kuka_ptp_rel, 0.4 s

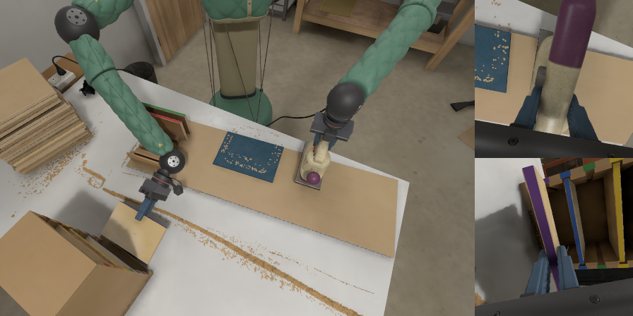R joints 89 34 -126 77 11 -67 -146, 1054 -399 887, 82 -52 -26, 21 -16 97, 11. L joints 93 39 -100 86 -88 81 -158, 894 218 989, 0 0 -100, 42 91 0, 34. Torso joints 717. Base. Camera 1306 -77 1669, -49 1 -87, 8 100 -3

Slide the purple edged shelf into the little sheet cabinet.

R: PTP_REL {A1 -0.34, A2 -0.19, A3 0.15, A4 -1.53, A5 -0.06, A6 1.20, A7 -0.13}
R: GRIP(0.3)
L: PTP_REL {A1 0.04, A2 0.04, A3 0.00, A4 0.10, A5 -0.01, A6 0.01, A7 0.06}
L: GRIP(24.4)
